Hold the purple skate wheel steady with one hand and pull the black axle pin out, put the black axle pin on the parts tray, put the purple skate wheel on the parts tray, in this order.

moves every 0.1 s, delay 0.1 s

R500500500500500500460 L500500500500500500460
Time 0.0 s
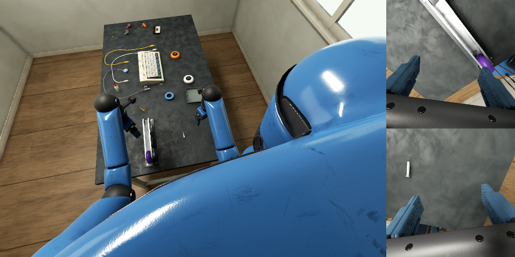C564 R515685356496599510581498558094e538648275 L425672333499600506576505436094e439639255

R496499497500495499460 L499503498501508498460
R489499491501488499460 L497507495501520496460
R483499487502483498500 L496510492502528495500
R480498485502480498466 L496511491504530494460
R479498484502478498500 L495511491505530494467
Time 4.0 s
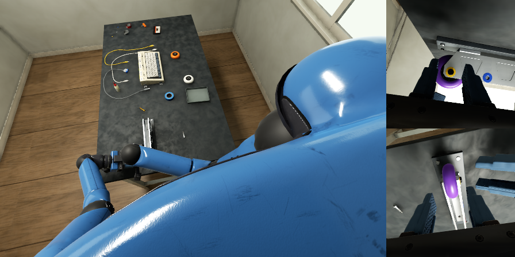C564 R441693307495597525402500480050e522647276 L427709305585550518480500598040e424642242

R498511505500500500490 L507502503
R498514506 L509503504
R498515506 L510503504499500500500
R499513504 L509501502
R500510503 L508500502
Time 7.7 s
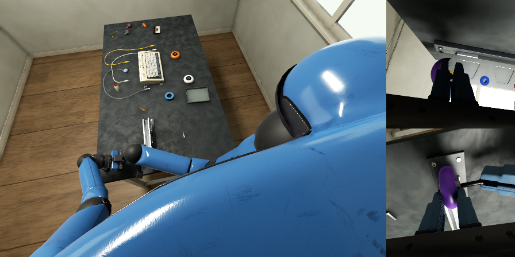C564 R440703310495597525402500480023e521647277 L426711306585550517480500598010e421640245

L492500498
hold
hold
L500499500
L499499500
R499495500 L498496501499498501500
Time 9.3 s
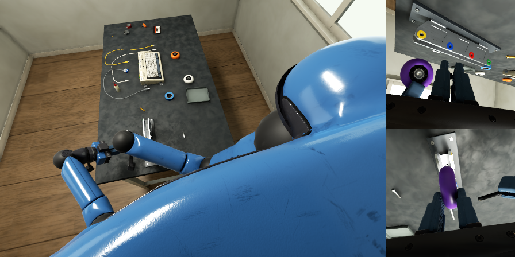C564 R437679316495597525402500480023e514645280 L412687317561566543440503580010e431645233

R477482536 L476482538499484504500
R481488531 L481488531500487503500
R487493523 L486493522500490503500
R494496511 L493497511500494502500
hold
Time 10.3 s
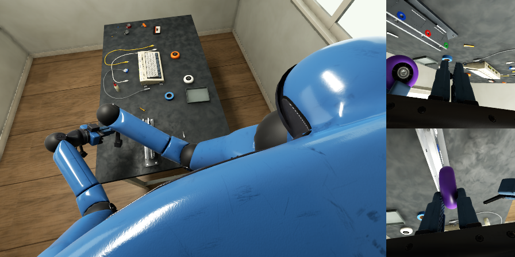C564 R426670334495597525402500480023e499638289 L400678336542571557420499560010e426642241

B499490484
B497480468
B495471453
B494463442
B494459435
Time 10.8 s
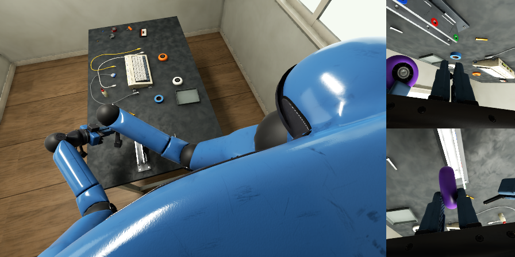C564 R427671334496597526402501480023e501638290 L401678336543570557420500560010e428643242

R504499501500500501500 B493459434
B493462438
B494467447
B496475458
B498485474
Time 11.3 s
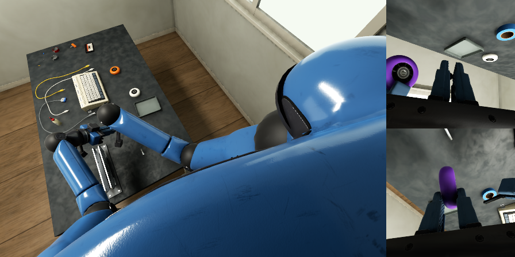C564 R425670333494597525402499480023e498638288 L399678335542571556420499560010e425642240

hold
hold
hold
hold
hold
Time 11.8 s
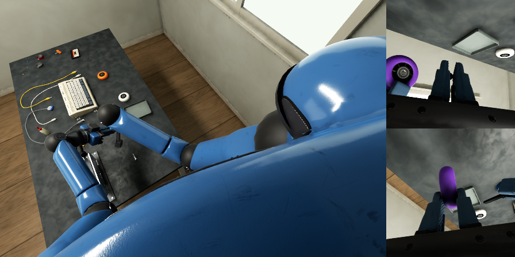C564 R426671333495597525402500480023e500638289 L400678336542571557420500560010e427642241

hold
hold
hold
hold
hold
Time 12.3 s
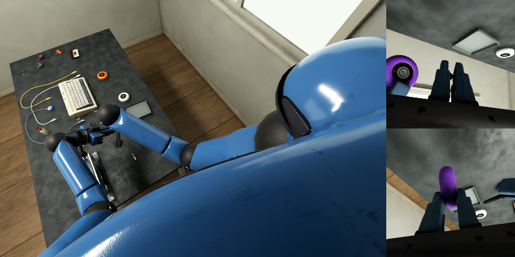C564 R426670333494597525402500480023e499638289 L400678336542571557420499560010e425642241

R500502499 L500502499
R501509500e500509500 L501509500e500509500
R501517500e500518500 L501517500e500518500
R501523500e500522500 L501523500e500522500
R500524500e501521500 L500525500e500521500
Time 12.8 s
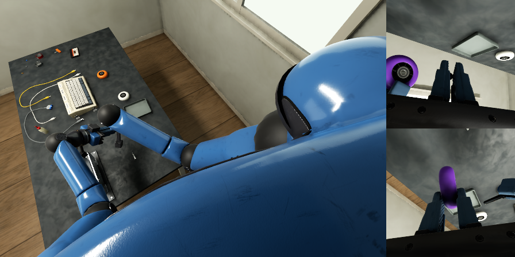C564 R426671333495597525402500480023e499638289 L400678336542571557420499560010e426643241

R499522500e500521500 L500523500e500520500
R499520500e500520500 L500520500e500520500
R500518500e500520500 L500518500e500520500
R501518499e500520500 L500518500e500520500
R501515500e499520500 L500515500e500520500
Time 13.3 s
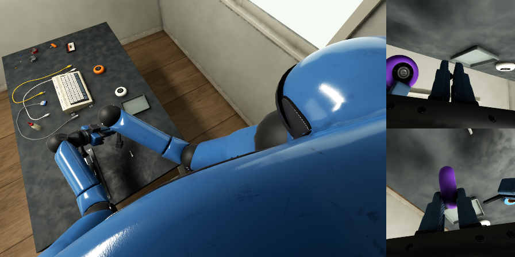C564 R426672334495597526402500480023e500638289 L400680336542571557420500560010e426643241

R500509500e499515501 L500509499e500516500
R500502500
hold
hold
L501500500
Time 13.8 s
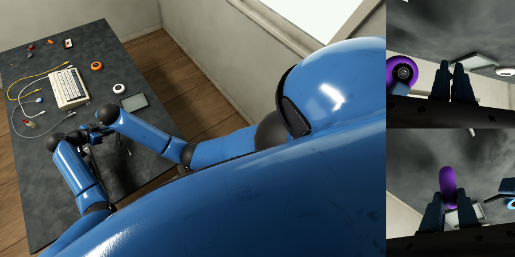C564 R426670333494597525402500480023e500638289 L400678336542571557420499560010e426642241

hold
R500500509502496500500 L501500506498496500500
R500499524504489499500 L501499516496489501500
R501499534505484499500 L502499522494485501500
R501499538507483499500 L502501524494483501500
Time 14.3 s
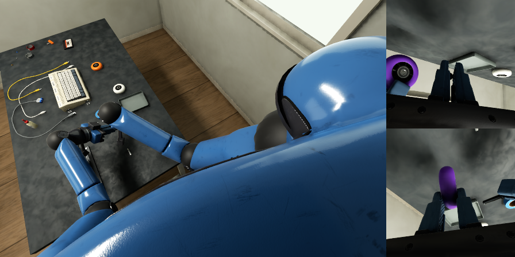C564 R426670338493596528404501472023e500638291 L400678339537573558416501554010e427642242

R501499539508483499500 L502502525495483501500
R501498538508482498500 L502503525495483501500
R501498538508482498500 L502504524495482501500
R501499538508483498500 L502506523496482501500
R501499537508483497500 L502506523497482502500
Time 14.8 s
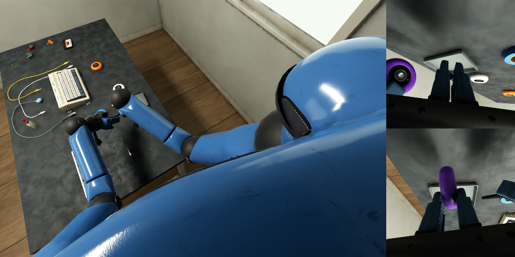C564 R426670359485592537419510443023e500637297 L401679352517580558403504523010e429641248

R500498537509483497500 L502507524498482502500
R501499538509484497500 L503508524499482501500
R501500538509484496500 L503510523499482501500
R501500537510484496500 L502511523499481501500
R501501537510484496500 L502513522500481501500
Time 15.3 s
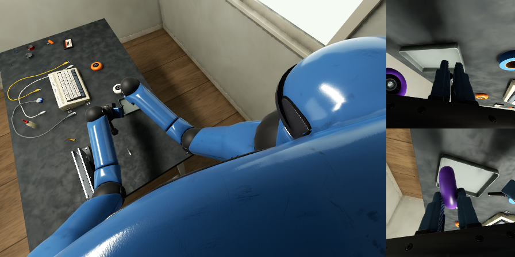C564 R427670380478587545441525423023e500634304 L402684366495582557401502489010e432637257

R501502536510485496500 L502515519501482502500
R501503533510486496500 L502517517501482502500
R501507526508488496500 L502518514501486501500
R501509518506491497500 L502518510501492501500
R501508510504494498500 L501516505501496500500
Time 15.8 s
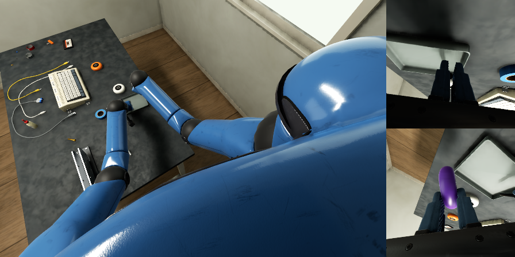C564 R427673399471580552467543416023e500630311 L403693376475581553409500458010e435631268

L501512501
L500506500500500500500
hold
hold
hold
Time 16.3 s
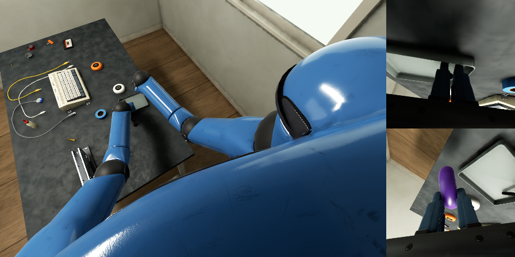C564 R427675402470579554472546416023e500630312 L404698378473581553411500455010e435628272

R500499500501500500500 L500500499500500500516
hold
hold
L500500500
hold
R500500500 L500494500
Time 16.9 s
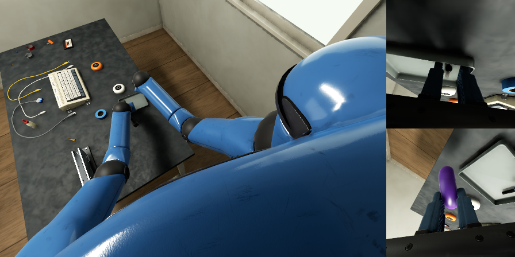C564 R427675402470578554472547416023e500630312 L404698378473581553411500455026e435628272

L499485499
L496476497499500499500
L493469496497500499500
R495499496503496499500 L487464492496500498500
R488500491507491496500 L480462487495500497540
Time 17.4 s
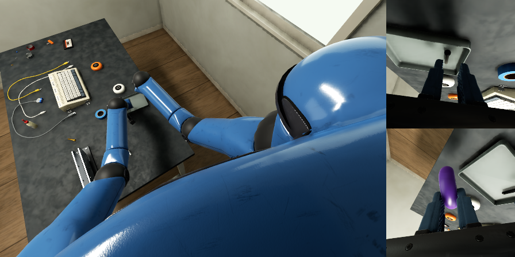C564 R427675402470578554472547416023e500630312 L402689377474582551411500455026e435630269

R484501488510488495500 L472464483494500497540
R483502487511487494500 L466468480494500497540
R483504487511486494500 L465474479494500497540
R484505488511487494500 L467480480495500497540
R486509489511487494500 L472485483496500498531
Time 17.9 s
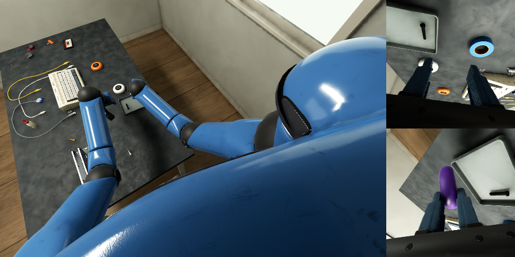C564 R419676396465572560495563422023e500632307 L387671368479588543411500455063e427629268

R487513489511488493500 L477489486496500498500
R490516491512488493500 L485493491
R492517494512488493500 L494497496
R495519495511489493500
R498519496511490494500
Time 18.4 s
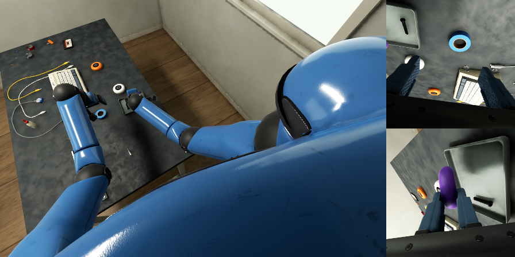C564 R413684391459563566521577439023e499633304 L377666361482591538411501455094e422628268

R499516497508493496500 L500499500
R500512498
R500506499
hold
hold
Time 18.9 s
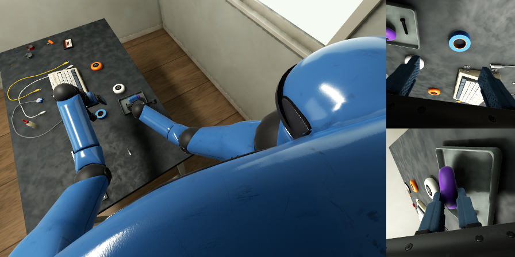C564 R412692390456558568532581451023e498633303 L377666361482591538411501455094e422628268

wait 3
R501499500 L501499500
hold
hold
R500499500501500500513
hold
R500499500500500500500
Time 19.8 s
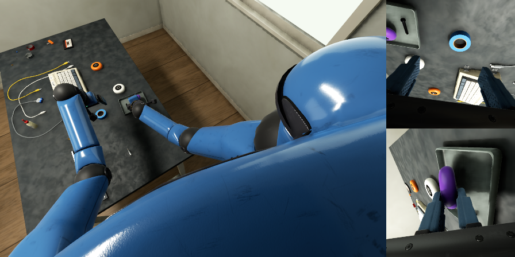C564 R412692390456558568532581451023e499633303 L377666361482591538411501455094e422628268

hold
hold
R501500498
R503501496
R504502494
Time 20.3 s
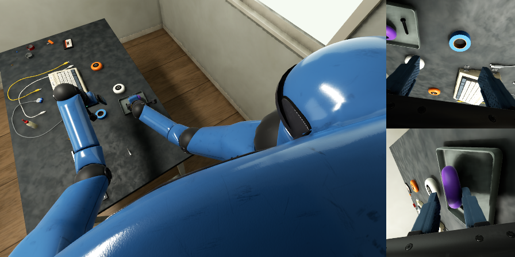C564 R412691390456558568532581451036e499633303 L377666361482591538411501455094e422628268

R505503492
R505503491
R506501491
R506497491499500499500
R505489491
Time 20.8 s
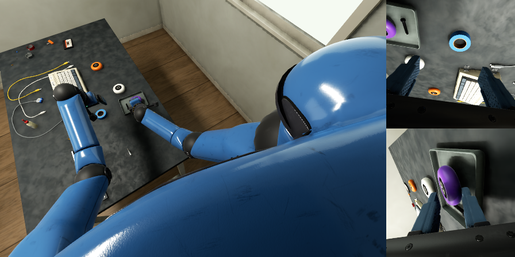C564 R415693385456558568532581451036e502637299 L377666361482591538411501455094e422628268

R506482492496500497500
R507476491491500494540
R507472490487500492540
R507470489486500491540
R506469488486500490540
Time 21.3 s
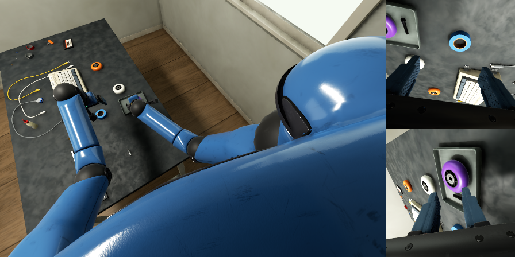C564 R418683380461570560538572442036e505639297 L377666361482591538411501455094e422628268

R506469488485500490540
R506471490487500492540
R505476493489500493500
R504485495492500495500
R502493498
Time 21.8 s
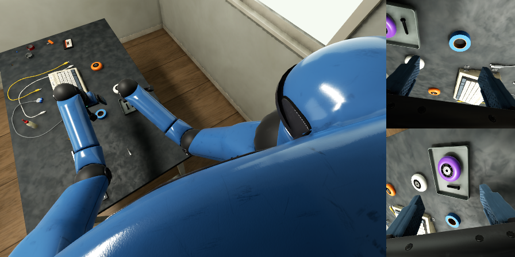C564 R421667374473587541548549427093e499634303 L377666361482591538411501455094e422628268

R500498500
hold
hold
hold
hold
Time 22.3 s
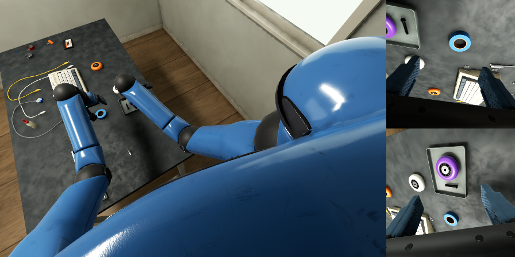C564 R422665374475589539549546426093e498633304 L377666361482591538411501455094e422628268

hold
hold
hold
hold
hold
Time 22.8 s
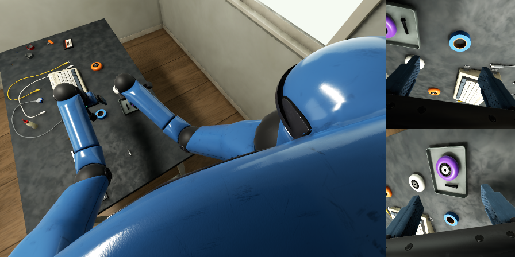C564 R422665374475589539549546426093e498633304 L377666361482591538411501455094e422628268

done
